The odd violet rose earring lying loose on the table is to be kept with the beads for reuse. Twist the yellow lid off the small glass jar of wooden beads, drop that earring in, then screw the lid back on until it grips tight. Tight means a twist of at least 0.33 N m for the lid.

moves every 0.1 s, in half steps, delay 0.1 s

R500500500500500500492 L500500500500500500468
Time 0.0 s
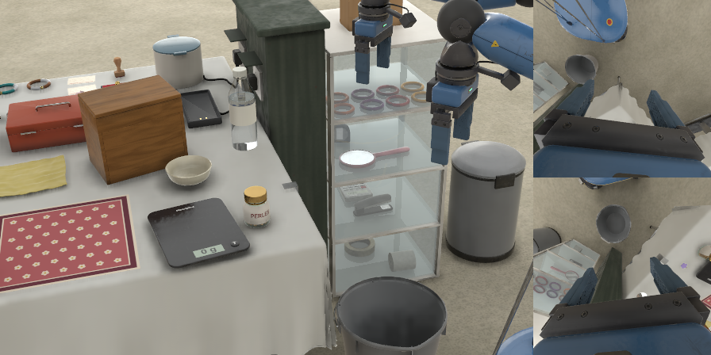C530 R550668647500600500446500416094e628616631 L571663543500600500446500416094e645628524

R495498496496504505500 L487502506500508500500
R488494489490510514500 L466508518500518500500
R476492480478522525500 L438514533500536500500
R463488472465534534500 L411516547500558500500
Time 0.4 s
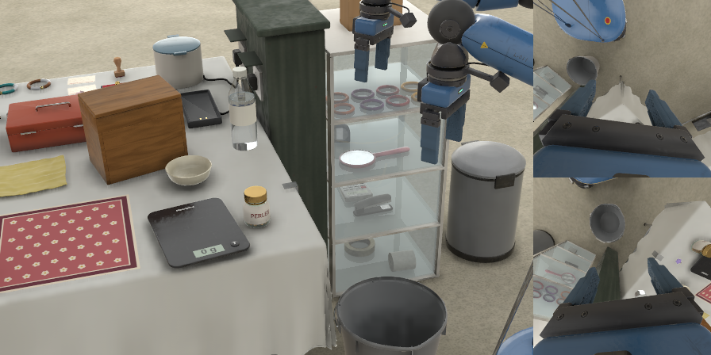C530 R548668645492600495441491420086e630617631 L565664546500600500437500422081e641629525

R454482466456542535500 L396512557500570500500
R447478459451546534500 L390506562500574500500
R442474455444548532500 L388496563500576500500
R441470453441550527500 L391488561501576502500
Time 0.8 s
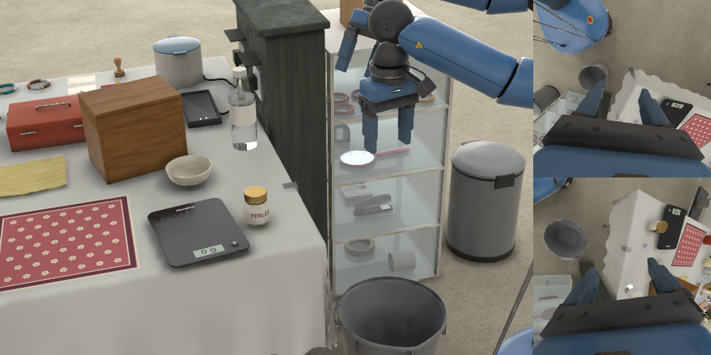C530 R538664637461587470427451453086e636621633 L542666559500600500406500466062e617632531

R442468455437552522500 L393476560501578502500
R442468455432552518500 L395466558501576502500
R442468458428554516500 L396456557501576502500
R443470459426554510500 L399448558500576500500
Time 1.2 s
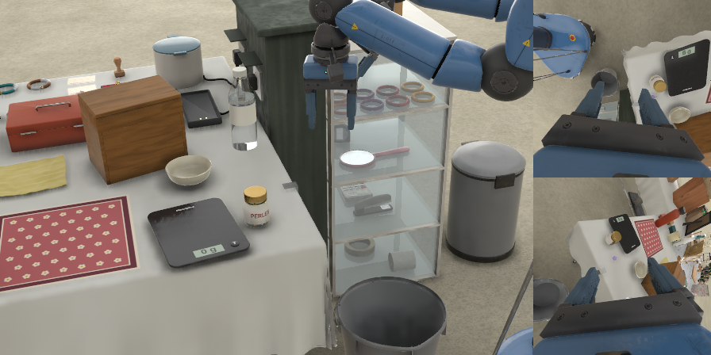C530 R524656627433559454429431514086e640622632 L518661572500600500403500524062e591626542

R445470460422552507500 L403438557500576500500
R448468463421552506500 L410430553501576502500
R452472470421552501500 L417422548501572502500
R460476477417552499500 L423416546501564502500
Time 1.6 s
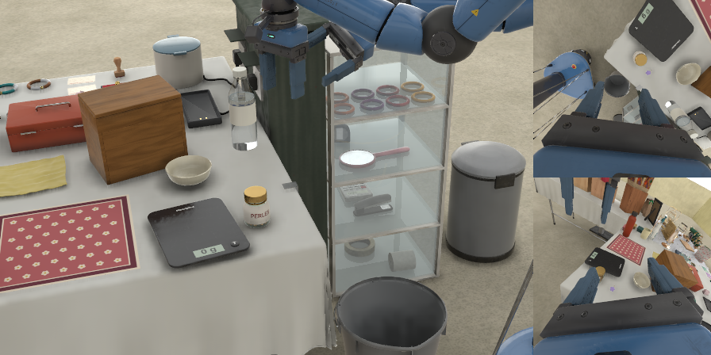C530 R511649618411526462455462580086e641624627 L494644586501600500438501579062e564608555

R471484483428544499500 L436426537501544502500
R482490488450532498500 L455446526501522502500
R490494492473518499500 L476468514501508502500
R497496495490506500500 L492486506
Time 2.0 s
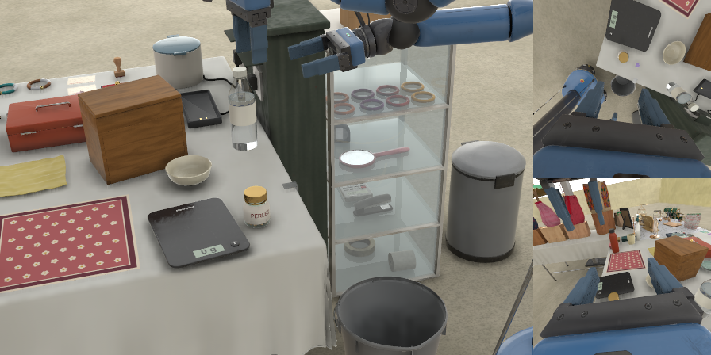C530 R506646616404515478477499597086e641624624 L484632592500600500457500590062e553596561

R501498497498502501500 L500496500500500500500
L502500499
hold
hold
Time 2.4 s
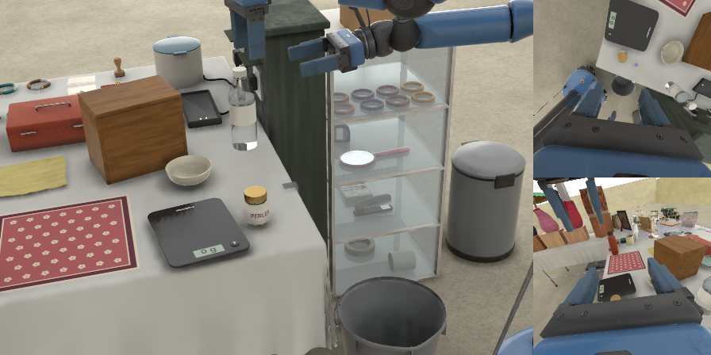C530 R506646616403514479478500598086e641624623 L483631592500600500457500590062e553595561

R500502500 L500502500
R500508500e498508501 L500508500e500510500
R500516500e500520500 L500518500e500520500
R500526500e500528500 L500526500e500528500
R500534500e500534500 L500532500e500534500
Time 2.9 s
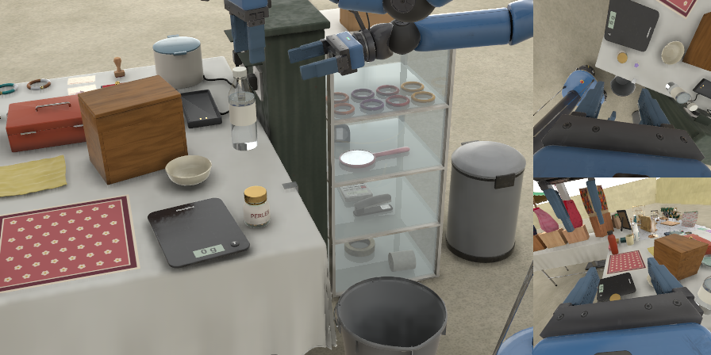C530 R506648616403514478478500598086e641626623 L483634592500600500457500590062e553597561

R500540500e500538500 L500540500e502540499
R500548500e498540501 L500546500e502544499
R500552500e498540501 L502550499e502546499
R500544500e498540501 L502544499e502544499
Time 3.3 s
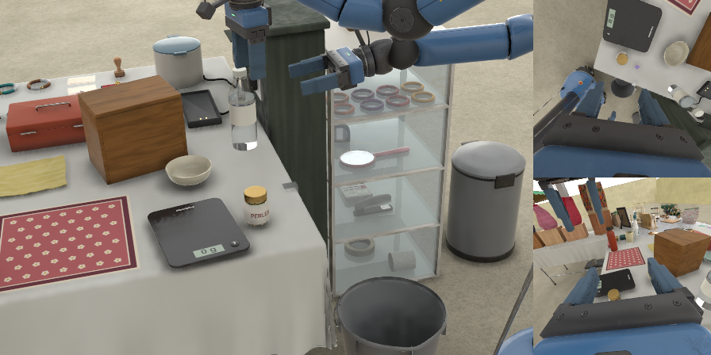C530 R506660616403514478478500598086e641636623 L483644592500600500457500590062e553608560

R500540500e500540500 L500542500e500542500
R500540500e500540500 L501540502e500542500
R501540502e500540500 L501540502e500542500
R501538502e500540500 L500536500e500540500
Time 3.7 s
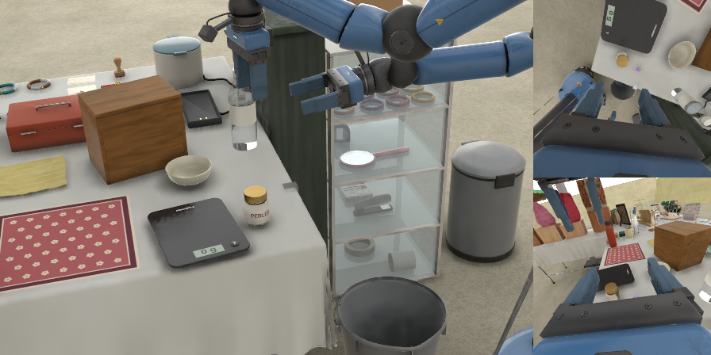C530 R506669616403514478478500598086e641646623 L483654592500600500457500590062e554618561

R502538499e500540500 L502538499e500540500
R502538499e500540500 L502538499e500540500
R500540500e500540500 L500540500e500540500
R500538500e500540500 L500538500e500540500
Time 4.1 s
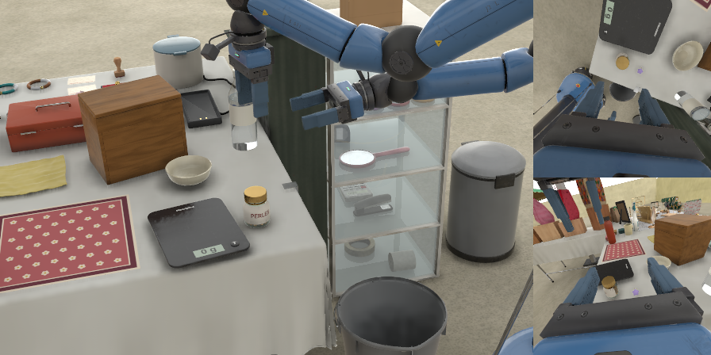C530 R506678616403514478478500598086e641655623 L484663592500600500457500590062e554627561

R500536500e500540500 L500536500e500540500
R500540500e500540500 L500538500e500540500
R500542500e500540500 L500542500e500542500
R500542500e500540500 L502542499e502542499
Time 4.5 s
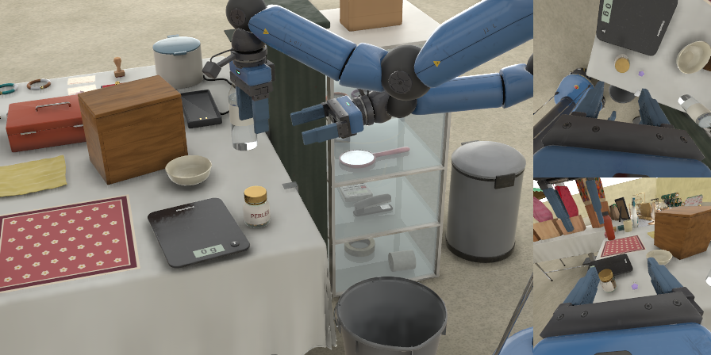C530 R506687616403514478478500598086e641664623 L483672592500600500457500590062e554636561

R502538499e500540500 L502538499e500540500
R502536499e500540500 L500538500e500540500
R500538500e500540500 L500538500e500540500
R500542500e498540501 L500540500e500542500
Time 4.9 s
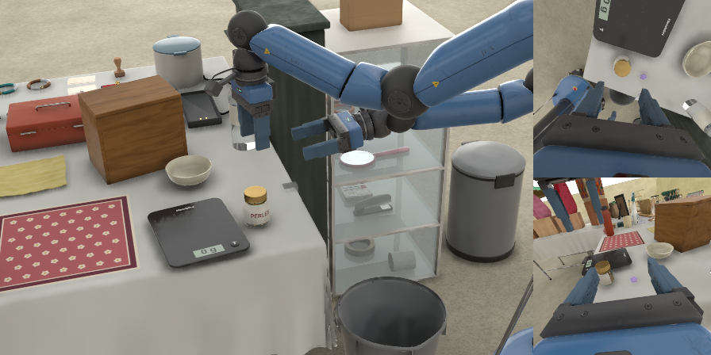C530 R506696616403514478478500598086e641673623 L483681592500600500457500590062e554645560

R500542500e500540500 L500540500e500542500
R500538500e500540500 L500538500e500540500
R500538500e500540500 L500538500e500540500
R502538499e500540500 L500538500e500542500
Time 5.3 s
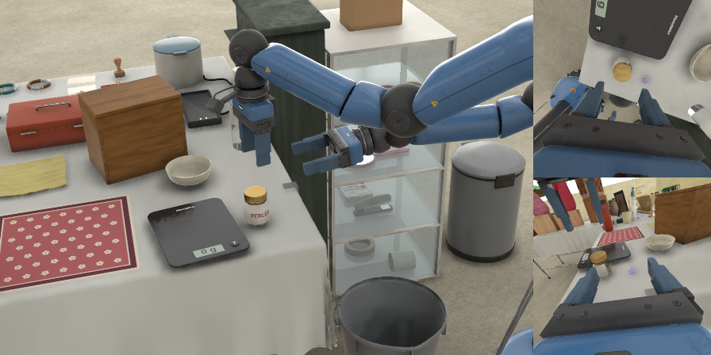C530 R506705616403514478478500598086e641682623 L483690592500600500457500590062e553654561

R500538500e500540500 L502538499e500540500
R500532500e501540502 L502532499e500538500
R501524502e503538501 L500526500e498536501
R501516502e503526501 L500516500e498522501
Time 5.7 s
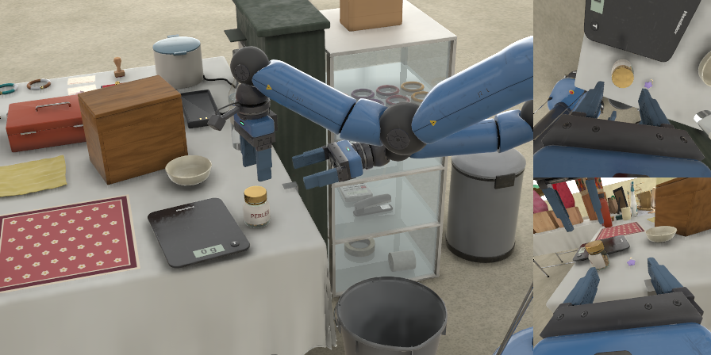C530 R506712616403514478478500598086e641689623 L484697592500600500457500590062e553661560

R502508499e500510500
hold
R502500499
hold
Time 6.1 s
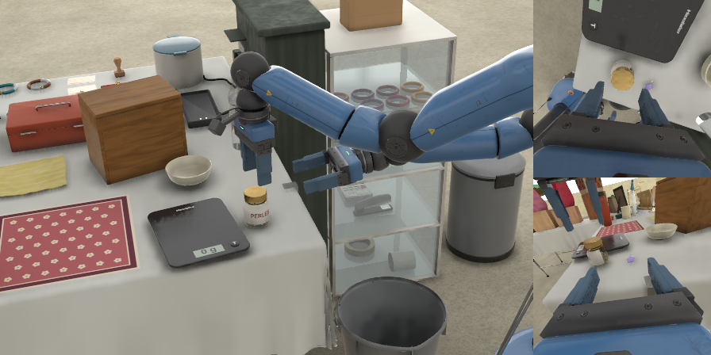C530 R506715616403514478478500598086e641692623 L483699592500600500457500590062e553663561

hold
L496516498
L492532496
L492542496
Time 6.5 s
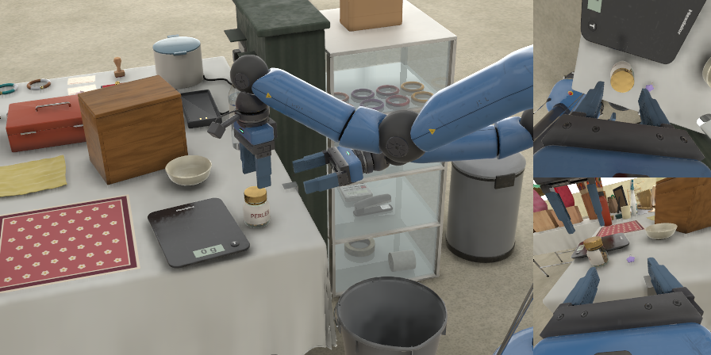C530 R506715616403514478478500598086e641692623 L483703592500600500457500590062e553664560

L495544496
L499534498
L500520500
L500510500
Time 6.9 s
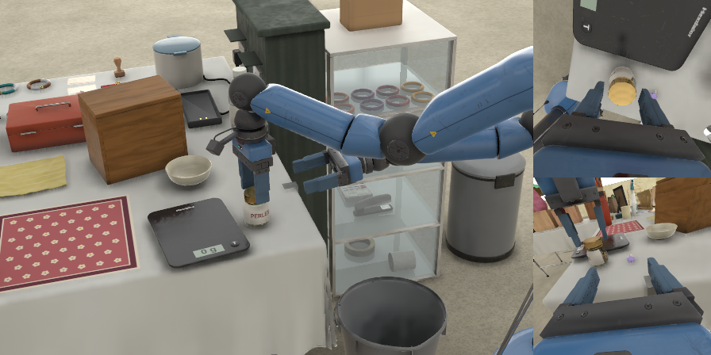C530 R506715616403514478478500598086e641692623 L482711591500600500457500590062e554665560

hold
hold
L500498500500500500470
hold
hold
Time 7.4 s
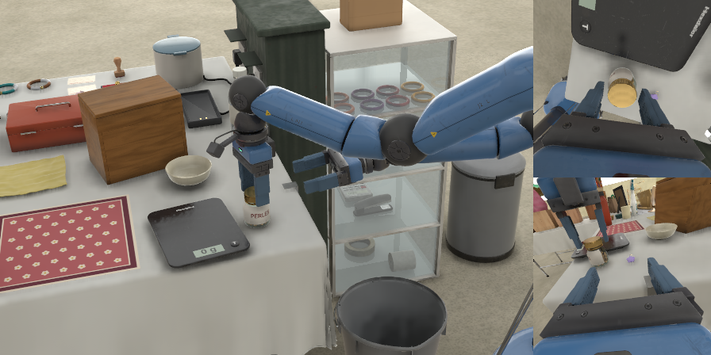C530 R506715616403514478478500598086e641692623 L482711591500600500457500590058e554665560

hold
hold
hold
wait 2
L505486507
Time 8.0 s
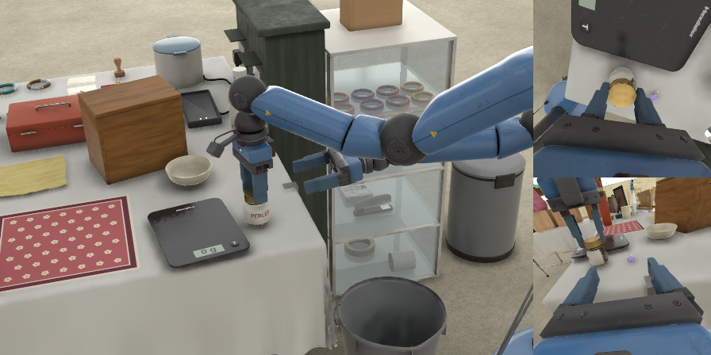C530 R506715616403514478478500598086e641692623 L482711591500600500457500590046e554665560

L510472518
L520466542
L530472567
L534484577
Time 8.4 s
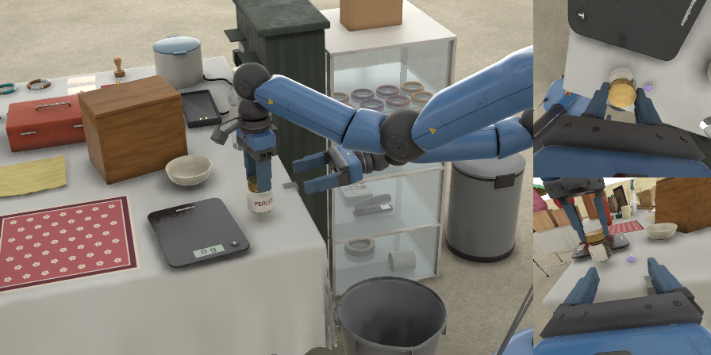C530 R506715616403514478478500598086e641692623 L486705600500600500457500590046e555663564

R497500499 L533494569
R482500495 L524498549
R462498490 L513498530
R444498485 L505500514
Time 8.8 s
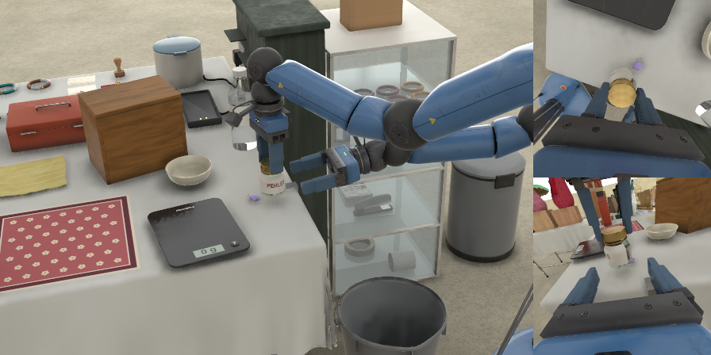C530 R503715615403514478478500598086e639691623 L491704611500600500457500590046e557662570

R433500483
R436502486
R448502488 L502498499
R468500493
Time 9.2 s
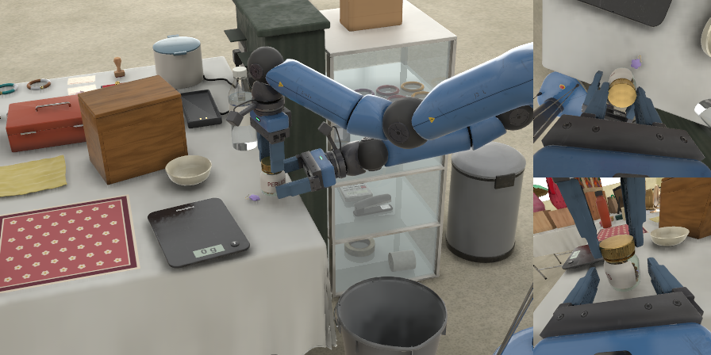C530 R488715612403514478478500598086e620679622 L491705613500600500457500590046e557662570

R489498498
hold
R502498499500500500460
R500498500500500500460
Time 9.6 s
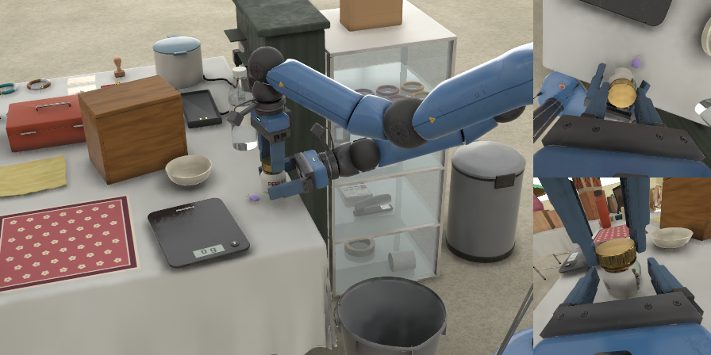C530 R486715611403514479478500598086e617676622 L491705613500600500457500590046e557662570

R500500500500500500460
hold
R502498499500500500462 L500498500
hold
